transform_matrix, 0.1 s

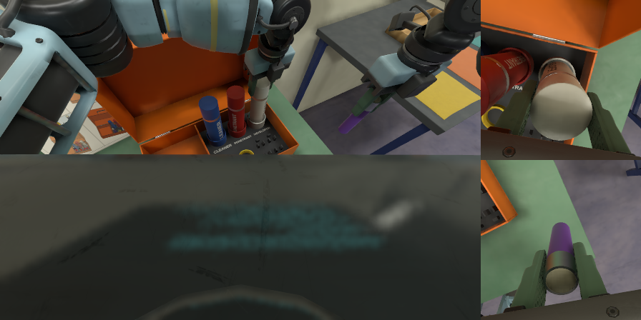R 390 -294 227, 2 0 -100, 27 -96 1, 28. L 518 -59 171, 16 9 -98, 46 -89 0, 51. Base. Head 0 66. Camera 125 0 523, 41 0 -91, 0 -100 0
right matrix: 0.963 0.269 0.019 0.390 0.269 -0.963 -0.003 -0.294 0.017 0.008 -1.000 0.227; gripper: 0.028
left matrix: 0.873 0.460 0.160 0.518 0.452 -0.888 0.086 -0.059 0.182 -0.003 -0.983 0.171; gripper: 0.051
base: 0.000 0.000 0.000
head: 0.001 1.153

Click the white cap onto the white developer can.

right matrix: 0.963 0.269 0.019 0.390 0.269 -0.963 -0.003 -0.293 0.017 0.008 -1.000 0.227; gripper: 0.022
left gripper: 0.066
head: 0.004 1.150
